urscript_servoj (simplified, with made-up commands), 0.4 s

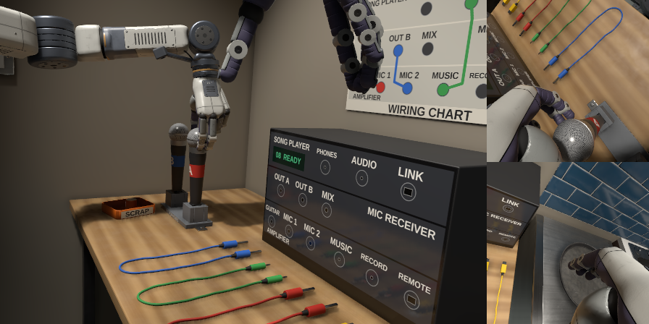R joints 90 13 -69 81 -127 94 -120, 643 -1 350, 0 0 -100, 100 0 0, 96, tips 15 -12 123, 21 106 124, 4 106 125, -13 107 122, -28 104 102. L joints 77 68 -67 61 88 -91 -75, 525 595 216, -13 45 -88, -37 81 46, 55, tips 15 -12 124, 24 -82 125, 6 -82 125, -10 -40 66, -21 -39 59. Torso joints 747. Camera 583 -385 334, 5 98 -17, 100 -4 6
right: servoj([1.5710, 0.2347, -1.2095, 1.4220, -2.2171, 1.6337, -2.0930])
right: rq_move(0)
right: set_thumb([0.015, -0.012, 0.123])
right: set_index([0.021, 0.106, 0.124])
right: set_middle([0.004, 0.106, 0.125])
right: set_ring([-0.013, 0.107, 0.122])
right: set_little([-0.028, 0.104, 0.102])
left: servoj([1.3364, 1.1835, -1.1615, 1.0690, 1.5441, -1.5924, -1.3103])
left: rq_move(109)
left: set_thumb([0.015, -0.012, 0.124])
left: set_index([0.024, -0.082, 0.125])
left: set_middle([0.006, -0.082, 0.125])
left: set_ring([-0.010, -0.040, 0.066])
left: set_little([-0.021, -0.039, 0.059])
set_torso([0.747])

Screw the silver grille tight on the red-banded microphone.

right: servoj([1.5703, 0.2353, -1.2099, 1.4230, -2.2175, 1.6334, -2.0922])
left: servoj([1.3282, 1.1855, -1.1506, 1.0749, 1.3992, -1.5175, -0.4092])
left: rq_move(108)
left: set_thumb([0.016, -0.011, 0.124])
left: set_middle([0.006, -0.081, 0.125])
left: set_ring([-0.010, -0.040, 0.065])
